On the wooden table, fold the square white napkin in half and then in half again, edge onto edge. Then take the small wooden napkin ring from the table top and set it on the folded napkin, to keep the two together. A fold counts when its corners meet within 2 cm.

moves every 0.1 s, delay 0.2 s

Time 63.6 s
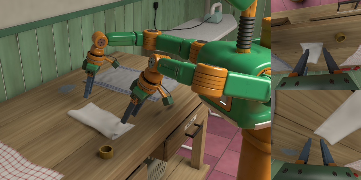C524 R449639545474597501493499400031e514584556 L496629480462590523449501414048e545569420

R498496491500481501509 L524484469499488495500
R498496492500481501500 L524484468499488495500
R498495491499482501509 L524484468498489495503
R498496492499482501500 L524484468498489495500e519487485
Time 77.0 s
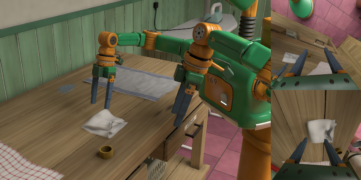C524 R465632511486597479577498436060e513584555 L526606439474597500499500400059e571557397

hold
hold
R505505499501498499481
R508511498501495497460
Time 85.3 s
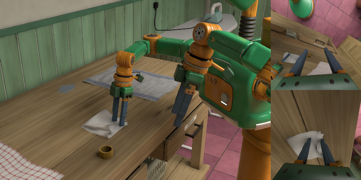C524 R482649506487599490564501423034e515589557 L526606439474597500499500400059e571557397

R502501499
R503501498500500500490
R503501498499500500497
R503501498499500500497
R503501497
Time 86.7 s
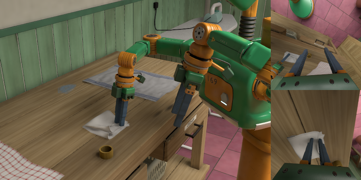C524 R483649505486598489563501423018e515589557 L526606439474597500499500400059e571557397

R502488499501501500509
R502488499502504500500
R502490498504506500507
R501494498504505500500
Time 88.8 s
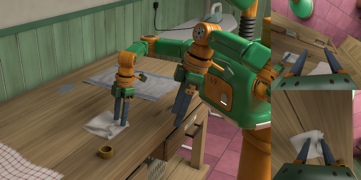C524 R483648504486599496556505417036e512589554 L526606439474597500499500400059e571557397

R501504500
R501504500
R501505500
R501500500
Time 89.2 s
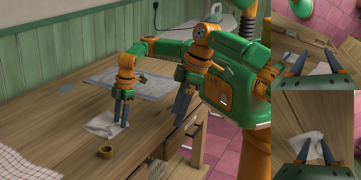C524 R483649504486599496556504417037e512590554 L526606439474597500499500400059e571557397

hold
hold
hold
R501500500
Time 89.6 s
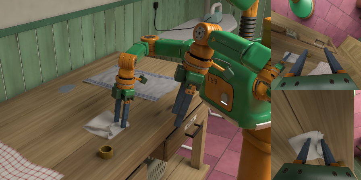C524 R483649504486599496556504417037e512590554 L526606439474597500499500400059e571557397

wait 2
R501501500
R501501500500500500493
R502501499
R502501498500500500497
hold
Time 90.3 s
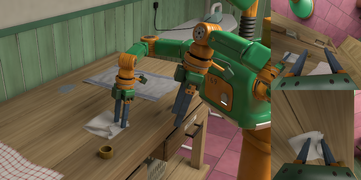C524 R483649504486599496556504417030e512590554 L526606439474597500499500400059e571557397

R502502498500500500497
hold
R502501498500500500495
R502501498
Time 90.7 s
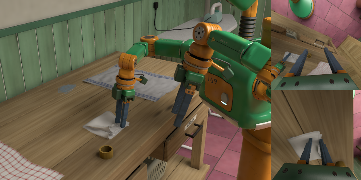C524 R484649504486599496556504417025e512590553 L526606439474597500499500400059e571557397

R502501498
hold
hold
hold
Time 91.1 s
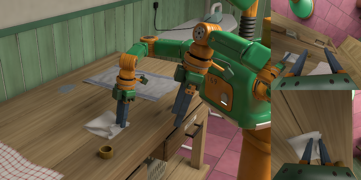C524 R484649503486599496556505417020e512590553 L526606439474597500499500400059e571557397

R501498500
R501495500
R501490500500500500503
R501486499500500500509
R501482498
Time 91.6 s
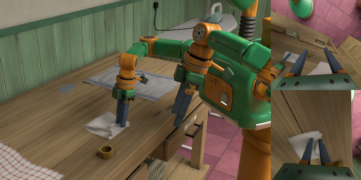C524 R484648503486599496556504417020e512589553 L526606439474597500499500400059e571557397

R500481497499499500515
R499480495497498501500
R498481494496498501506
R498485494497499500500
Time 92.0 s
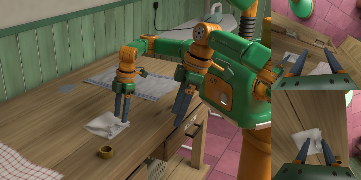C524 R484640502486599495557503418044e511587552 L526606439474597500499500400059e571557397

R499490496498500500500
hold
R501498499
hold
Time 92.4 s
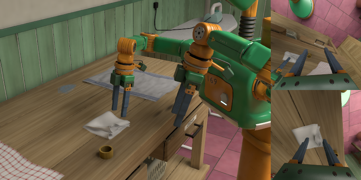C524 R483635500486598490558500418050e511586552 L526606439474597500499500400059e571557397

hold
hold
hold
R501501500
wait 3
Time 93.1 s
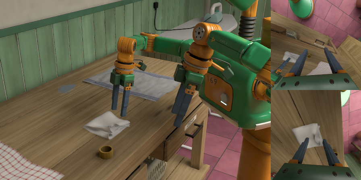C524 R483635500486598490558500418050e511586552 L526606439474597500499500400059e571557397

R502500500499502500497
R501501501499506499492
R501502502499512499500
R501502503498516499494
R501502503498517499500
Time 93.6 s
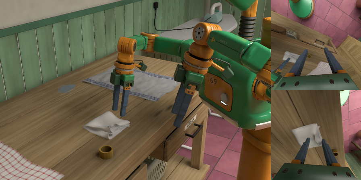C524 R483635500486599490553499415042e511586552 L526606439474597500499500400059e571557397

R501503503498518499494
R501503503498518499500
R501503503498518499494
R501503502498518499500
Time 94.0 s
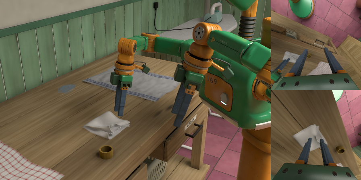C524 R483637502485598491529495405030e512587554 L526606439474597500499500400059e571557397

R502502502498518499494
R502502503498518499500
R501503503498518499494
R501503503498518499500
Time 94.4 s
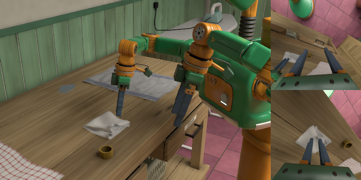C524 R483638503484598491503492400018e513587554 L526606439474597500499500400059e571557397

R501503503498518499497
R501505502498515499500
R501509502498512499500
R502514501499507499500
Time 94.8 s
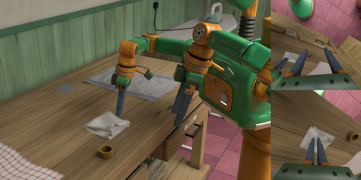C524 R483639504483598493477489403008e513588555 L526606439474597500499500400059e571557397

R502517500500503500500
R501514500
R501509500
R501505500
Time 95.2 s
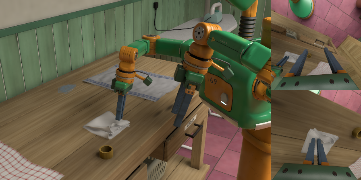C524 R483645505483598493469488406008e514590555 L526606439474597500499500400059e571557397

hold
hold
hold
hold
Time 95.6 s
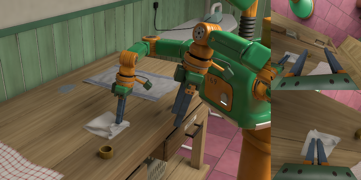C524 R483647505483598493469488406008e514590556 L526606439474597500499500400059e571557397

R501502500
R501504500
R502505500
R501504499
R501504499
R501500500
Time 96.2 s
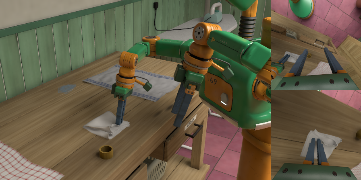C524 R483649505483598493469488406007e514591556 L526606439474597500499500400059e571557397

hold
hold
hold
hold
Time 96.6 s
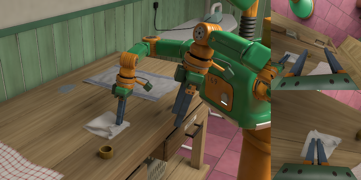C524 R483649505483598493469488406007e514591556 L526606439474597500499500400059e571557397

hold
R501500499500500500509
R500500497
R499501495500500500510
R499501494
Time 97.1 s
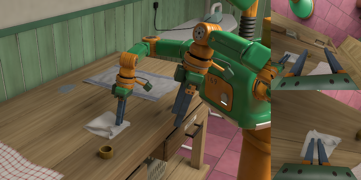C524 R483649505483598493469488406016e514591555 L526606439474597500499500400059e571557397

R499501495500500500510
R499501494
R499501494500500500510
R499501494
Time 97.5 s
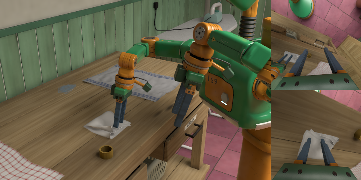C524 R482648502484598493469488406036e512591553 L526606439474597500499500400059e571557397

R499501496
hold
R500501498499500501500
hold
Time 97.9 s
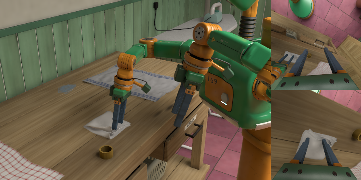C524 R481648501484598494469489406046e511591551 L526606439474597500499500400059e571557397

hold
hold
R500501499499500500509
R500501497
R500501495500500500511
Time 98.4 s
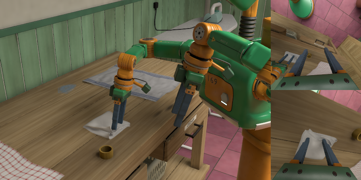C524 R481648500483598493469488406046e511591551 L526606439474597500499500400059e571557397

R499501495
R499502495499500500508
R499501495
R499501496
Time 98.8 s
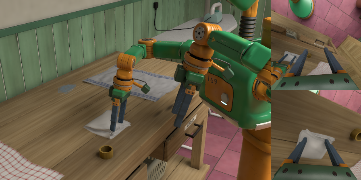C524 R481648498484598494469489406071e510591549 L526606439474597500499500400059e571557397

hold
hold
hold
R500501498499500501508
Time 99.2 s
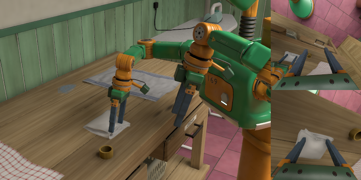C524 R480648497484598493469488406072e509592549 L526606439474597500499500400059e571557397

R500501497
R500502497
hold
hold
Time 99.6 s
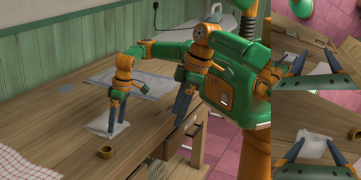C524 R480648497483598493469488406080e509592548 L526606439474597500499500400059e571557397

hold
R500497499500500500500
R500494499
R501489499
R502483500
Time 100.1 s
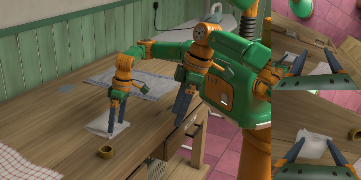C524 R480647496484598494469489406080e509591547 L526606439474597500499500400059e571557397

R502478499502501500500
R501477498504501499500
R500481497504500499500
R500486497503500499500
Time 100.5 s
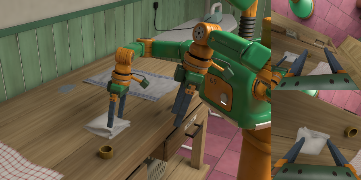C524 R480640496484599495468490406080e507588545 L526606439474597500499500400059e571557397

R501493499
hold
hold
R501500500
